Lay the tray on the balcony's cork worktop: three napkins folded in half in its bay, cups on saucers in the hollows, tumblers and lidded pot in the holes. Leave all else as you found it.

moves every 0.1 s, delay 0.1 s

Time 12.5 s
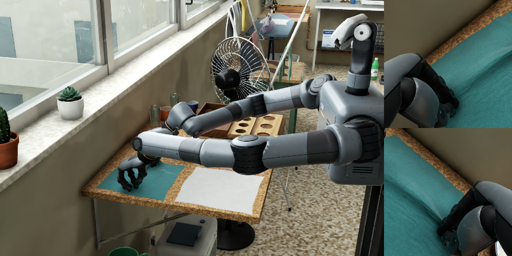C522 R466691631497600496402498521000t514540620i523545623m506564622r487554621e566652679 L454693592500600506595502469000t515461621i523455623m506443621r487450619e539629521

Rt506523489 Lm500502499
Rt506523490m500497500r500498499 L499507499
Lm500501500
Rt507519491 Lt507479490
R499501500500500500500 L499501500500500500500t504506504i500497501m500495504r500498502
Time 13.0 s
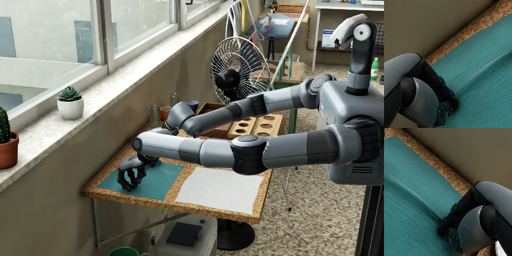C522 R465691631497600495402498521000t512547619i523545623m506562622r487549619e566652679 L454693592500600506595502469000t513457619i523456623m506444621r487450619e539629521

Lt504503504m500499503r500501502
Ri499485492 Lm500500503
Lt504499502m500502502r500504500
Lt504497501m500503501
Lm500504501
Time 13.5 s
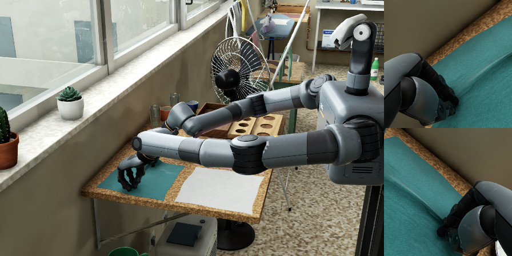C522 R465691631497600495402498521000t512547618i523543622m506562622r487549619e566652679 L453692592499600506595502469000t514459623i524451624m506444625r487452621e539629520

Rm500497499 L501503500t503495500m500501500
L501502500t504491497i500505498m500503499
L502500500499500499500t505479491i499513495m500507497
L502497500t507469484i498520491m500511495
L501494500499500500500t508469484i498521490
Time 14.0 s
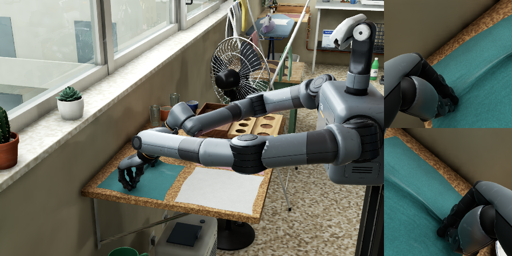C522 R465692631497600495402498521000t512547618i523543622m506562622r487549619e566652679 L454692592500600505595501469000t513454622i524451624m506445625r487453620e539628520

L500493500499500500500t508471484
L500495501
L500497501
L501498501499500500500t505495498i500500499m500504498r500496500
Lt504498499i500498500m500503499
